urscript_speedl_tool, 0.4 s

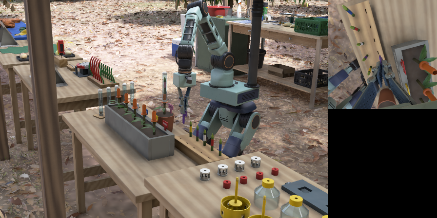R 101 625 1905, 0 100 -1, -89 -1 -46, 2. Camera 1550, 0 31 95, 100 -1 0

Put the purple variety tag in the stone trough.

speedl(in_tool([-0.228, 0.034, -0.052, 0.00, 0.00, 0.00]), a=5)
rq_move(255)
